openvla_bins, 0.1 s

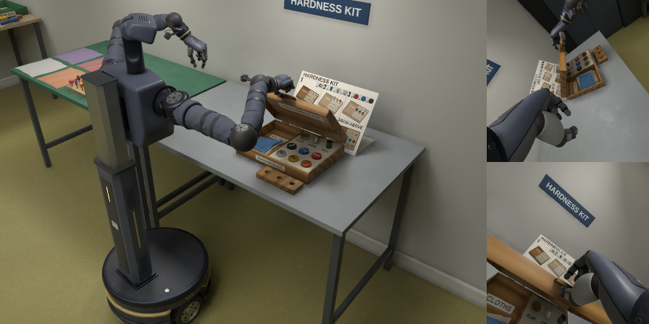R 173 -291 1913, 34 49 80, 54 -80 25, 7, tips 15 31 125, 16 63 126, 6 43 75, -10 40 66, -22 39 59. L -206 -447 2086, 5 78 63, -93 -19 32, 12, tips 15 -28 124, 15 -66 125, 7 -43 74, -10 -40 66, -21 -39 60. Base. Camera 1123, -1 -84 -55

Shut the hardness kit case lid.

126 132 128 128 128 128 11 128 128 128 128 128 128 128 128 128 128 128 128 128 128 128 128 128 128 128 128 128 32 128 128 128 128 128 128 128 128 128 128 128 128 128 128 128 128 128 128
